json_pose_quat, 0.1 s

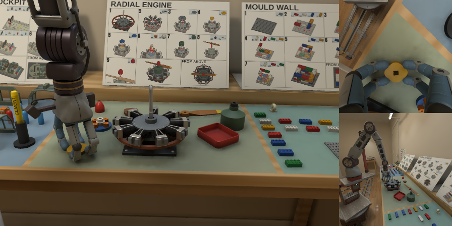R 563 271 -1, 0 0 -100, -4 100 0, 26, tips 18 -20 132, 18 21 131, -18 22 132, -18 -21 131. Base. Camera 390 -319 355, 55 74 -40, 81 -59 2
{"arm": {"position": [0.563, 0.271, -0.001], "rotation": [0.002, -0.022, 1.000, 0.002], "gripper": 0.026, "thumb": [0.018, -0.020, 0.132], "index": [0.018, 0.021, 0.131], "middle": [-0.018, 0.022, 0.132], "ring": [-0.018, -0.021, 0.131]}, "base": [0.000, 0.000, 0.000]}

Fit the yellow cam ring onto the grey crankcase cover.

{"arm": {"position": [0.563, 0.272, -0.002], "gripper": 0.012, "thumb": [0.018, -0.023, 0.130], "index": [0.018, 0.017, 0.129], "middle": [-0.018, 0.017, 0.129], "ring": [-0.018, -0.018, 0.129]}}
